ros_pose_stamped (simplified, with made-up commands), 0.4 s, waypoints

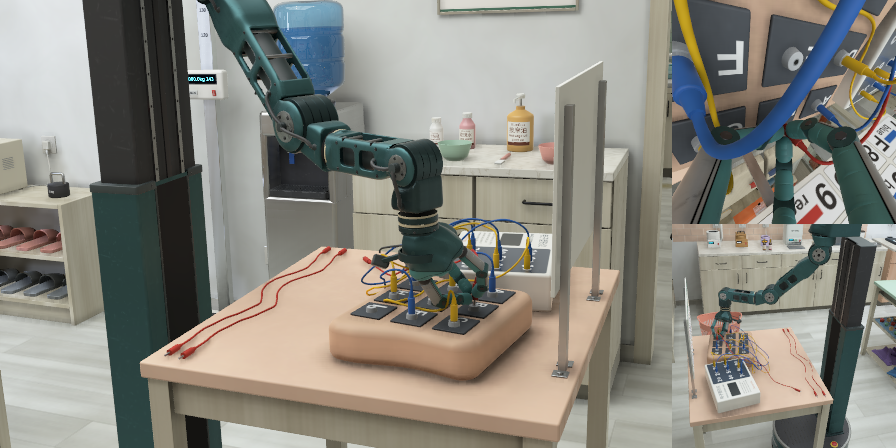R 572 -151 101, 37 56 -74, 37 64 67, 5, tips 0 -9 149, 10 6 150, -10 6 150. Base. Camera 912 -1449 552, -39 89 -24, 92 39 -4
pose: {position: {x: 0.5721, y: -0.1512, z: 0.1009}, orientation: {x: 0.247, y: 0.900, z: 0.342, w: 0.111}}
gripper: {position: 0.0050}
thumb: {thumb_x: 0.0000, thumb_y: -0.0091, thumb_z: 0.1494}
index: {index_x: 0.0099, index_y: 0.0057, index_z: 0.1503}
middle: {middle_x: -0.0102, middle_y: 0.0059, middle_z: 0.1502}
base: {forward: 0.0000, left: 0.0000, turn_left: 0.000}

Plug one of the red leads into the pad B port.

pose: {position: {x: 0.5744, y: -0.1484, z: 0.1040}, orientation: {x: 0.251, y: 0.899, z: 0.341, w: 0.111}}
gripper: {position: 0.0275}
thumb: {thumb_x: 0.0000, thumb_y: -0.0265, thumb_z: 0.1534}
index: {index_x: 0.0185, index_y: 0.0104, index_z: 0.1521}
middle: {middle_x: -0.0186, middle_y: 0.0104, middle_z: 0.1520}
